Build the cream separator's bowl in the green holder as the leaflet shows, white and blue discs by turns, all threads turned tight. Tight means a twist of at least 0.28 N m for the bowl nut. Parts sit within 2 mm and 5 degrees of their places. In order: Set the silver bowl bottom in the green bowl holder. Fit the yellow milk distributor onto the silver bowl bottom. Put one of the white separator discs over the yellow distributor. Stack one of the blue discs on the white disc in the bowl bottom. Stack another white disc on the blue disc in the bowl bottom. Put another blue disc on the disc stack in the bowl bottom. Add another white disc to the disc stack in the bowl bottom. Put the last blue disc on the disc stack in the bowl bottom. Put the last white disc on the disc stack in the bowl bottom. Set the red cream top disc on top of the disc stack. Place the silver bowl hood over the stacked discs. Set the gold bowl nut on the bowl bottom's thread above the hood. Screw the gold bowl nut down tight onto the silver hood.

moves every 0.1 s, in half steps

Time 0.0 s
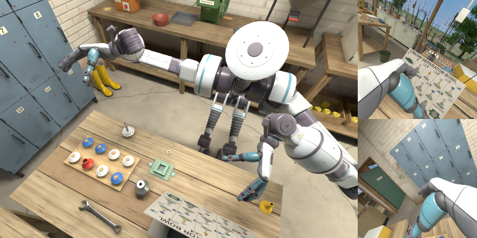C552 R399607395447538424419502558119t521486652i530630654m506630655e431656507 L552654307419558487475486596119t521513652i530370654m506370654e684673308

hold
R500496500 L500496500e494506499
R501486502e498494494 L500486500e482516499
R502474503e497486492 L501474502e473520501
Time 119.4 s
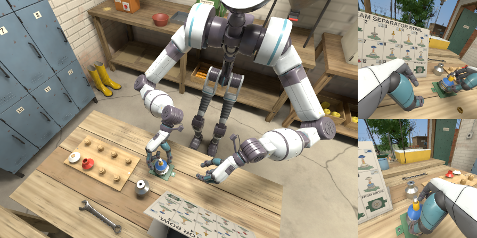C552 R482703340520582446408497461047t521511654i521604655m508554593e447699479 L529697330436571530543500590019t521470653i522415655m509446593e682680378

R496486511
R491468520e484486508
R487450531e475478513
R479440538e470474517
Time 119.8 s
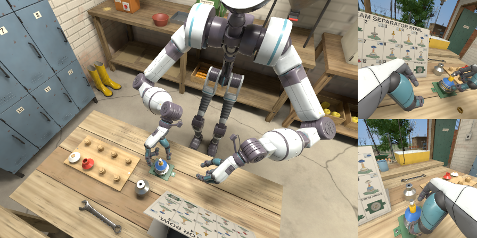C552 R481697344520582446408496461047t521511654i521604655m508554593e444696480 L529697330436571530543500590019t521470653i522415655m509446593e682680378

R466444541500502500500e468472524
R451456535500504500500e467472532
R435472525500504500500e467470538
R419490518500506500500e467470545
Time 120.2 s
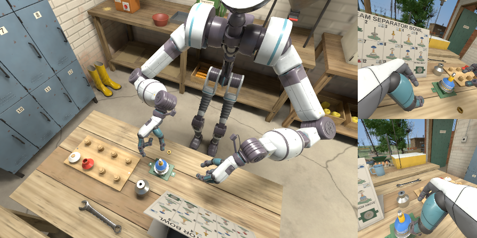C552 R471688351518582445407496463047t521511654i521604655m508554593e437690487 L530697330436571530543500590019t521470653i522415655m509446593e682680378

R403500515500508497500e468468550
R393502516499508498500e468466552
R389502517500508500500e471466553
R389504517498508501500e474466550
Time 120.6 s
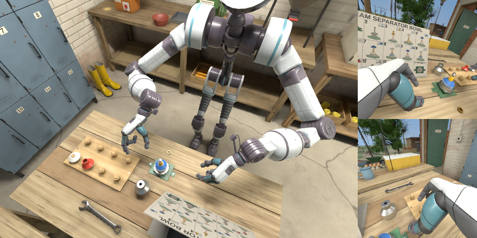C552 R451689354516582445405497468047t521511654i521604655m508554593e431684497 L529698330436571530543500590019t521470653i522415655m509446593e682680378

R391502515498510501500e476466546
R392508517500510500500e478468542
R392506514500508500500e482470538
R391506515498508501500e484470534
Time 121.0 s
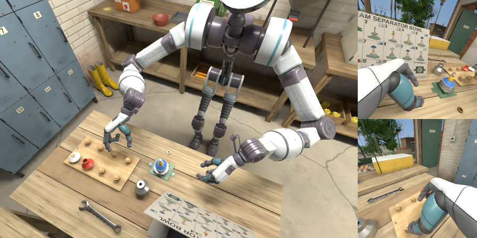C552 R428690357513582444404497474047t521511654i521604655m508554593e426677505 L530697330436571530543500590019t521470653i522415655m509446593e682680378

R392508517498510501500e484472531
R392508517500510500500
R391508515500508500500
R391508515498508501500
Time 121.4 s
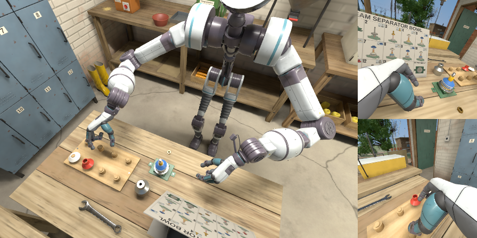C552 R406692360510581443402497479047t521511654i521604655m508554593e423672511 L530697330436571530543500590019t521470653i522415655m509446593e682680378

R392512517498510501500e492480515
R392510517498510501500e491480510
R392510517498510501500e491484505
R398514515500508500500e494490499
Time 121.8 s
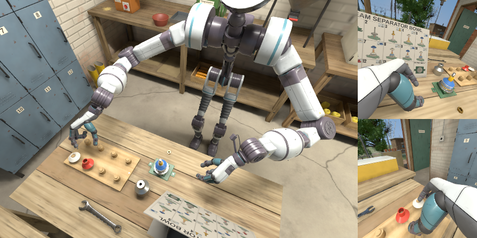C552 R384694363506581442401497485047t521511654i521604655m508554593e422668513 L530697330436571530543500590019t521470653i522415655m509446593e682680378

R407514513500508500500e496492495
R422508510498508501500
R448508509
R473504505
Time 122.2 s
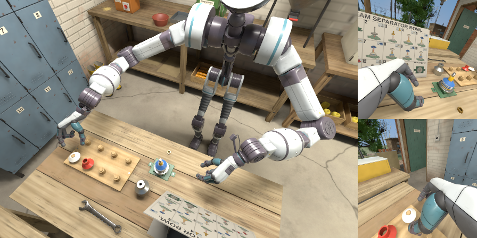C552 R368696364504581441401497489047t521511654i521604655m508554593e421667512 L529697330436571530543500590019t521470653i522415655m509446593e682680378

hold
hold
hold
hold
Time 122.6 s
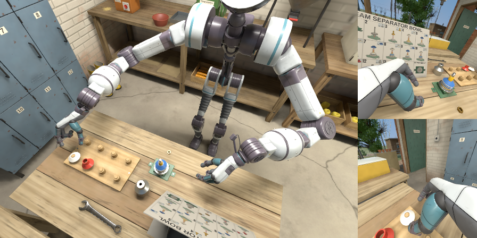C552 R366697365503581441401497490047t521511654i521604655m508554593e421667512 L530697330436571530543500590019t521470653i522415655m509446593e682680378

R500500500
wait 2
R499506496
R500512490
R502526483
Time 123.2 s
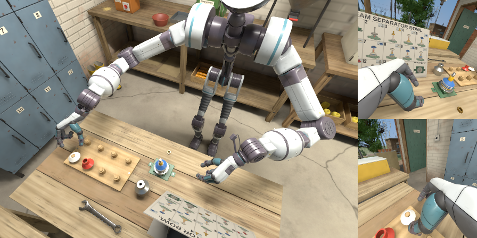C552 R366698363504581441401497490047t521511654i521604655m508554593e421668511 L530697330436571530543500590019t521470653i522415655m509446593e682680378

R501534476
R503544469
R502546465
R502544467
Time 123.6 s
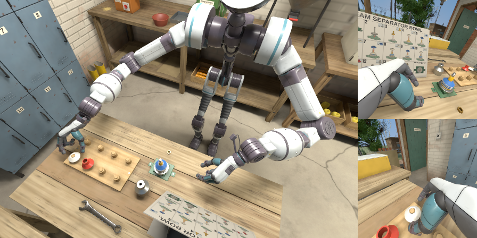C552 R367707357504581441401497490047t521511654i521604655m508554593e424673504 L529697330436571530543500590019t521470653i522415655m509446593e682680378

R500538474
R500528482e505512481
R501516489e503504487
R501506494
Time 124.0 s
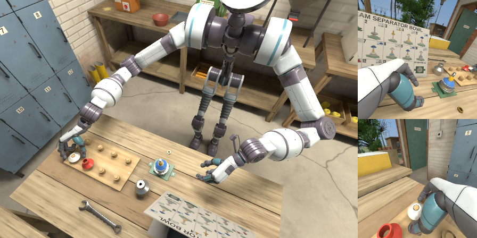C552 R367712354504581441401497490047t521511654i521604655m508554593e425676500 L529697330436571530543500590019t521470653i522415655m509446593e682680377

hold
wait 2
R500500500
Rt500502500i500497500
Rt500506500i500493500
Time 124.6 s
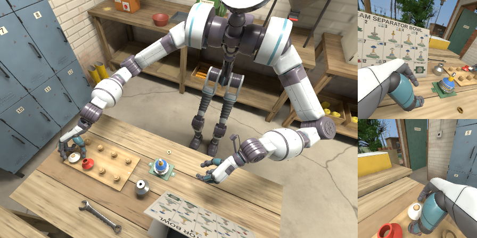C552 R367712354503581441401497490047t521512654i521604655m508554593e426676500 L529697330436571530543500590019t521470653i522415655m509446593e682680378

Rt500509500i500490500
Rt500510500i500495500
Rt500503500i500495500
Rt500498500i500498500
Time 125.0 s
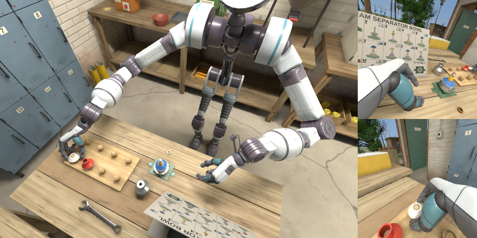C552 R367712354503581441401497490035t521520654i521596655m508554593e426676500 L529697330436571530543500590019t521470653i522415655m509446593e682680378

Rt501501499i501494499m500500498
Rt501504499m500499496
Rt500506499
Rm500500496
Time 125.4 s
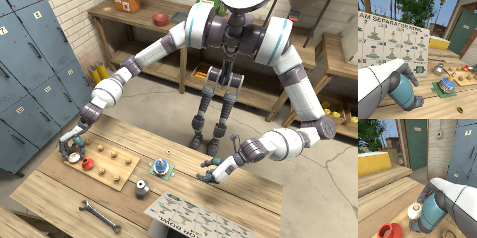C552 R367712354503581441401497490034t522519653i522593654m509554589e426676500 L529697330436571530543500590019t521470653i522415655m509446593e682680378

Ri500496500m500500496
Rm500500496
Rm500500497
hold
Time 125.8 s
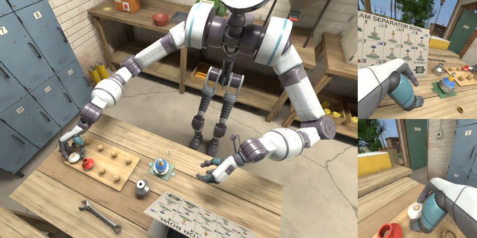C552 R367712354503581441401497490034t521519653i522594655m509554584e426676500 L529697330436571530543500590019t521470653i522415655m509446593e682680378

hold
Rm500501499
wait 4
R500488500
R501474502
R504452499
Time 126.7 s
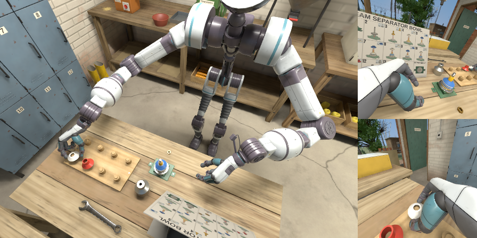C552 R367708354503581441401497490035t521519653i521594655m509555583e425675500 L529697330436571530543500590019t521470653i522415655m509446593e682680378

R510440500
R527436495500498500500
R545444494e488484505
R566448489502496499500
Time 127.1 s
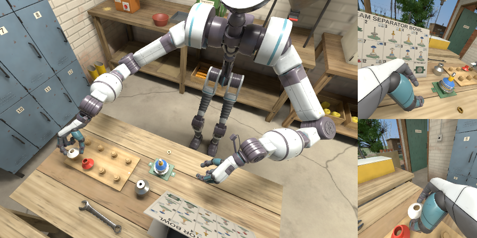C552 R373697353504581441401497489035t521519653i521594655m509555583e423672500 L529698330436571530543500590019t521470653i522415655m509446593e682680378

R581446488502494499500
R592444486499492498500
R597446485500492500500e498496494
R601452484502490499500e500498487
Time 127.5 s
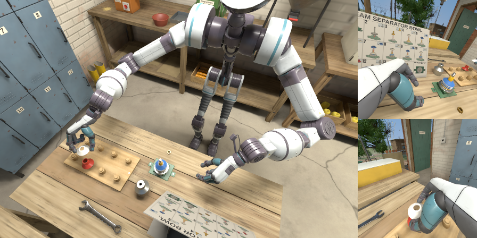C552 R392685351506581441401496484035t521519653i521594655m509555583e423672500 L529697330436571530543500590019t521470653i522415655m509446593e682680377

R604458484502490499500e502502483
R607470484500492497500e506510479
R608478483500492500500e510514474
R610486482500490500500e513518471
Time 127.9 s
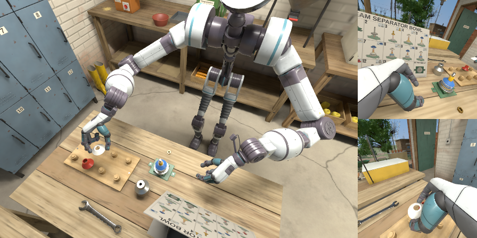C552 R414679348509581442402496479035t521519653i521594655m509555583e424673496 L529697330436571530543500590019t521470653i522415655m509446593e682680377

R611494483502490499500e516522469
R611502483502492499500e519526466
R611500483500492500500e521526462
R611504483500492500500e522528461
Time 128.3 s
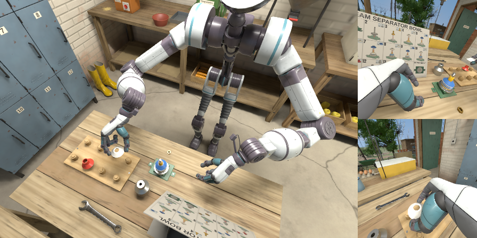C552 R436678345513581442404496474035t521519653i521594655m509555583e428678490 L529697330436571530543500590019t521470653i522415655m509446593e682680378

R611506483502490499500e525530458
R611510483502490499500e530530457
R609514485500490497500e532532458
R608520483499492498500e535534458
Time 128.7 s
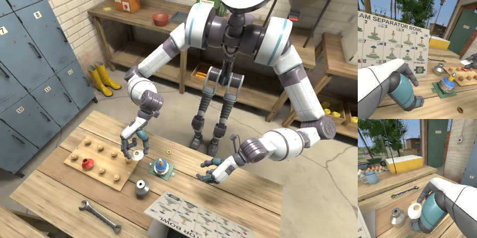C552 R459681342517581443405497468035t521519653i521594655m509555583e433684481 L529697330436571530543500590019t521470653i522415655m509446593e682680378

R607522484500492500500e537534457
R601520484500492500500e538530458
R591522487502492499500e535528463
R565518490e526520475
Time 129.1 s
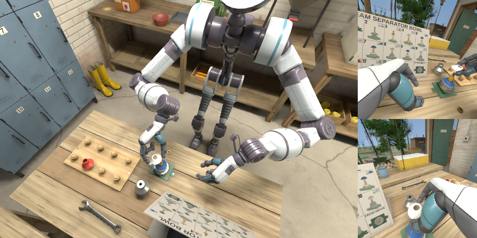C552 R479685340520581444407497463035t521519653i521594655m509555583e441691473 L530697330436571530543500590019t521470653i522415655m509446593e682680377

R540512495500496500500e517512483
R519504497e508504494
hold
hold
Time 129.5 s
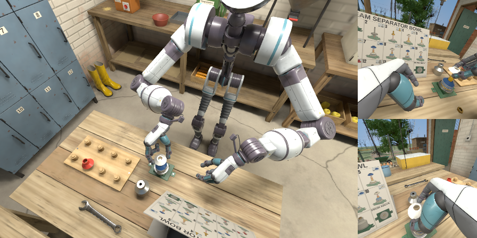C552 R483686339520581444408497462035t521519653i521594655m509555583e443693471 L529697330436571530543500590019t521470653i522415655m509446593e682680378

hold
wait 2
R498506504
R498514507
R498526507
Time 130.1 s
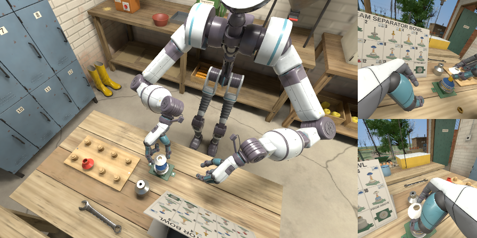C552 R482687340520581445408497462035t521519653i521594655m509555583e443693472 L530697330436571530543500590019t521470653i522415655m509446593e682680378

R500536503
R500544500
R500546500e504510517
R500546500e504508517
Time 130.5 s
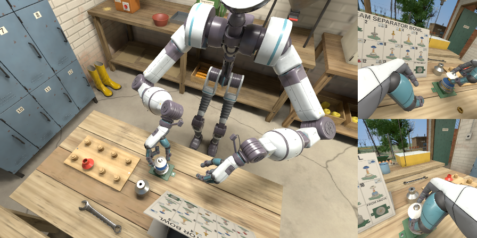C552 R482694340520581445408497462035t521519653i521594655m509555583e444695476 L529697330436571530543500590019t521470653i522415655m509446593e682680378

R500542500e506508516
R500532500
R500524503
hold
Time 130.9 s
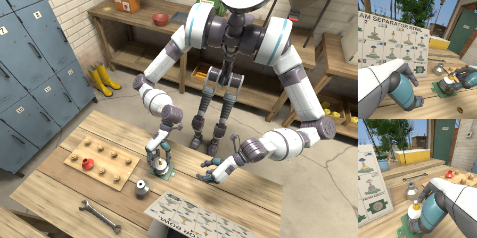C552 R482702340520581445408497462035t521519653i521594655m509555583e445697479 L529697330436571530543500590019t521470653i522415655m509446593e682680378

R500502500
hold
hold
Rt500502500i500498500
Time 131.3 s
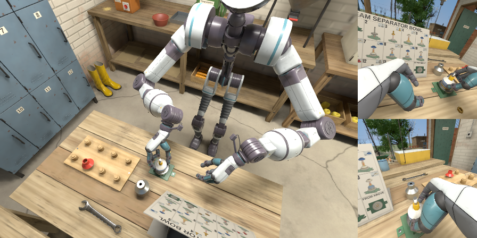C552 R482702340520581444408497462035t521519653i521594655m509555583e445697479 L529697330436571530543500590019t521470653i522415655m509446593e682680378

Rt499500500i500501500
Rt500499500
Rt500499500
Rt500499500i500501500
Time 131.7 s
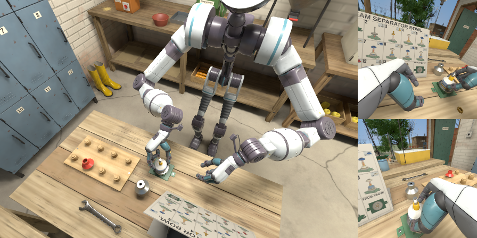C552 R482702340520581444408497462037t521518653i521595655m509555583e445697479 L529697330436571530543500590019t521470653i522415655m509446593e682680378

Rt500498500
Rt500495500i500505500m500500501
Rt500492500i500509500m500500505
Rt501495500m500500507
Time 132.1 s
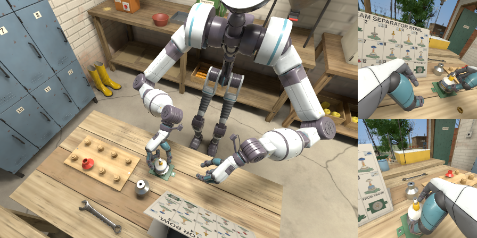C552 R482702340520581444408497462046t521512653i521602655m509555586e445697479 L529697330436571530543500590019t521470653i522415655m509446593e682680378

Rm500500507
hold
Rm500500503
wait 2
R498496504
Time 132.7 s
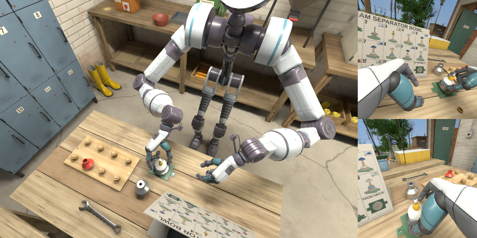C552 R482702340520581444408497462048t522511653i521605655m509555593e445697479 L529697330436571530543500590019t521470653i522415655m509446593e682680378

R496486511
R492468522
R488450533e476480512
R478440539e468472518
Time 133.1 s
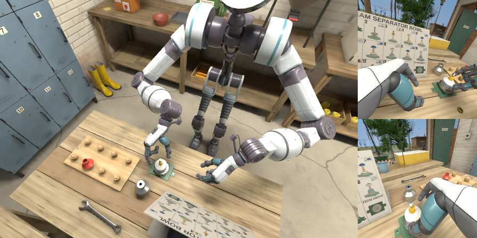C552 R480695345520581444408497462048t522511653i521605655m509555593e443695481 L530697330436571530543500590019t521470653i522415655m509446593e682680378

R464442541500502500500e465468524
R447458533e464466532
R431478521502504499500e467468538
R414492512502504499500e468468542
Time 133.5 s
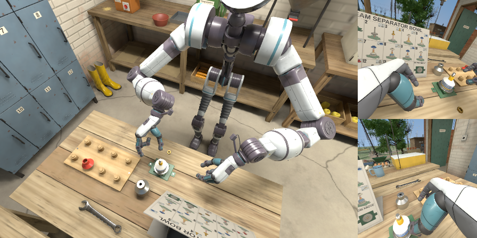C552 R469688351519581444407497464048t522511653i521605655m509555593e436689487 L530697330436571530543500590019t521470653i522415655m509446593e682680378

R398498509502506499500e469466547
R390502508500506500500e467464548
R387500508500506500500e470462546
R387504508500506500500e473464543
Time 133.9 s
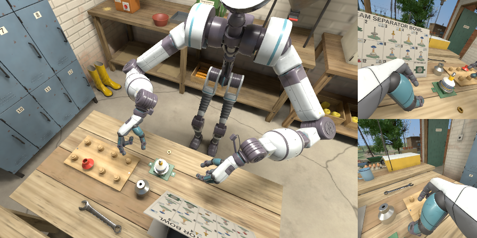C552 R447688352518581444406498467048t522511653i521605655m509555593e429681496 L529697330436571530543500590019t521470653i522415655m509446593e682680378

R387502508499506498500e477464538
R387502508499506498500e478466533
R387502508500506500500e480468529
R387500508500506500500e484470524
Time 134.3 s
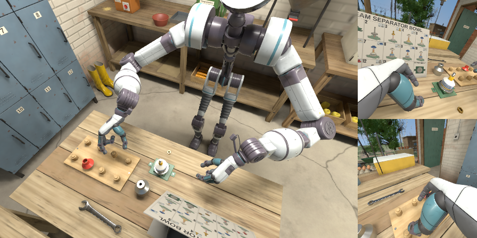C552 R424689353516581444404499471048t522511653i521605655m509555593e424674503 L529697330436571530543500590019t521470653i522415655m509446593e682680378

R389502507500506500500e485474520
R387502508500508500500e486474514
R388504509500508500500
R393500508500506500500
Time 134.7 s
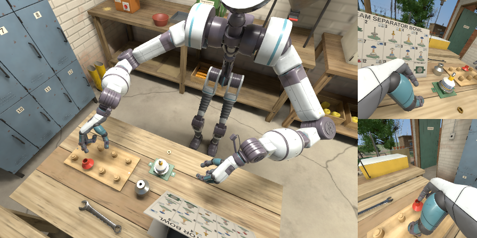C552 R401690355515581443403500475048t522511653i521605655m509555593e422669507 L529697330436571530543500590019t521470653i522415655m509446593e682680378

R400502508500506500500
R419502505
R444502505500504500500
R470500501e496492498
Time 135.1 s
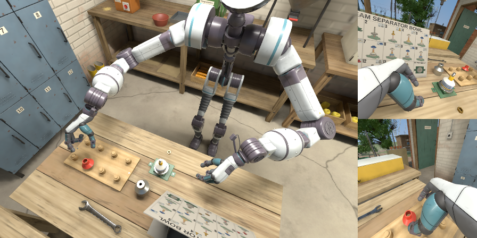C552 R386690355514581443403501477048t522511653i521605655m509555593e420667506 L529697330436571530543500590019t521470653i522415655m509446593e682680378

hold
hold
hold
hold
hold
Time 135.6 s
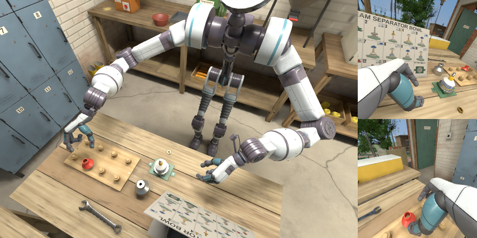C552 R385690355513581443403500478048t522511653i521605655m509555593e420666506 L529697330436571530543500590019t521470653i522415655m509446593e682680378

R500506497t500504500i500496500
R501512492t500508500i500493500
R503524482t500511500i500490500
R505534475t500511500i501490500
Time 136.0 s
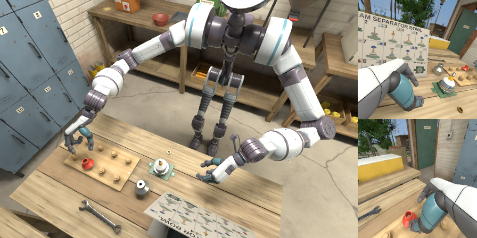C552 R386693353513581443403500478035t522520653i521596655m509555593e421668505 L530697330436571530543500590019t521470653i522415655m509446593e682680378

R507544468t500501500i501497500m500500499
R506546466t500503500i500496500m500500496
R507544471t500499500m500500501
R506538476t500503500i500497500m500500502
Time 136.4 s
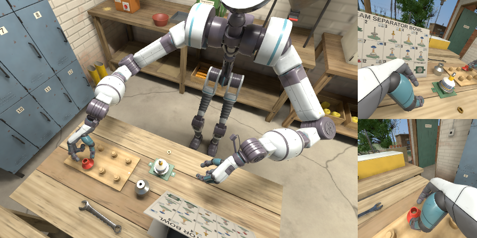C552 R387702347513581443403500478030t522523653i522591655m509554592e424673499 L529697330436571530543500590019t521470653i522415655m509446593e682680378

R504528483i500498500m500500502
R503518487t500505499i500495499m500500497
Rt500502500i500499500m499500500
Rt500502500i500498500m500500501
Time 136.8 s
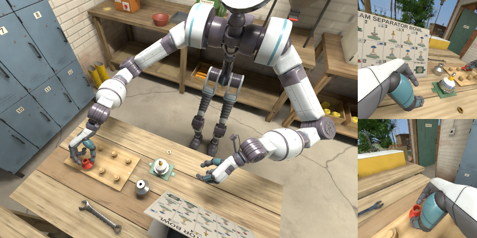C552 R387705345513581443403500478025t522526653i522589655m508554592e426676496 L529697330436571530543500590019t521470653i522415655m509446593e682680378

Rt500499500i500502500
R500500500i500501500
hold
Rt500503500i500497500
Rt500507500i501493500
Rt500510500i501490500
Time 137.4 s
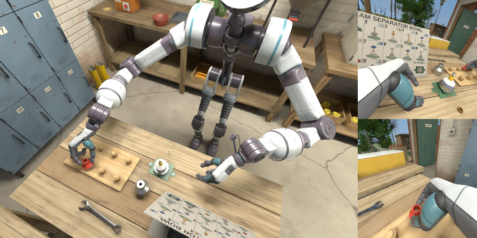C552 R387705344513581443403500478020t522530653i523585655m509554593e426676496 L529697330436571530543500590019t521470653i522415655m509446593e682680378

Rt500510500i501490500
Rt499500500i500499500
Rt500503499i500497499m500500497
Rt500504499i500495499m500499496
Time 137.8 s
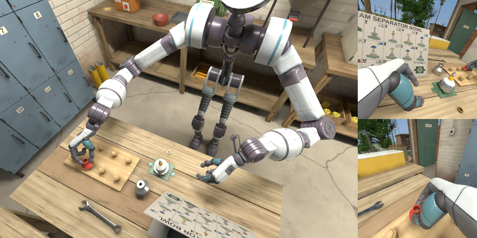C552 R387705344513581443403500478012t522535653i523580654m509554591e426676496 L529697330436571530543500590019t521470653i522415655m509446593e682680378

Rt501506499i501494499
Rt500505499m500500496
Rt500506499i501494499m500500496
Rm500500496
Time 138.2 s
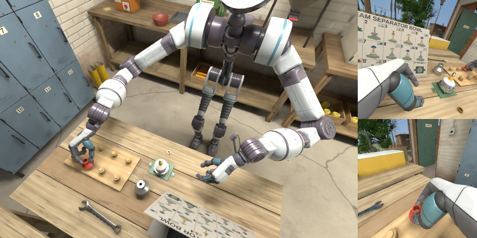C552 R387705344513581443403500478011t521535653i524579655m509554586e426676496 L529697330436571530543500590019t521470653i522415655m509446593e682680378

Rm500500496
Rm500500496
hold
Rm500500497
hold
